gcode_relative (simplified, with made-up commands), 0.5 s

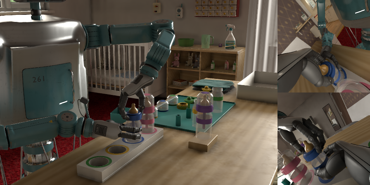R 450 138 875, 6 96 -26, 100 -7 0, 48, tips 15 15 124, 23 78 126, 4 79 125. L 448 142 930, 0 0 -100, 8 100 0, 50, tips 16 -12 124, 20 -78 125, 4 -77 125. Base. Camera 1260 -578 1291, -71 66 -25, 68 73 -1

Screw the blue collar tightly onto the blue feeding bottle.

T1 G91 G1 X0.0 Y0.0 Z0.0 A0.0 B0.0 C0.0 S33.1
T2 G91 G1 X-1.1 Y1.9 Z-0.5 A-0.3 B0.2 C-51.9 S35.6
T2 M100 (thumb) -0.8 -0.1 1.0
